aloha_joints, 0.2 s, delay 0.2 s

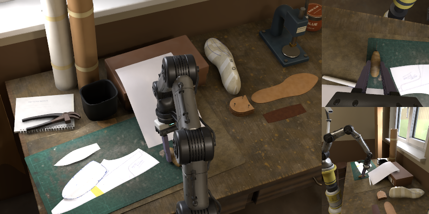R joints 11 31 29 90 -8 51 -10, 343 -90 782, -37 -3 -93, -9 100 0, 27. Camera -555 336 2148, 61 -25 -75, -36 -93 3
[0.187, 0.550, 0.513, 1.566, -0.131, 0.887, -0.171, 0.33]

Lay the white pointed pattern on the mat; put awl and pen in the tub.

[0.183, 0.537, 0.504, 1.568, -0.127, 0.905, -0.172, 0.25]
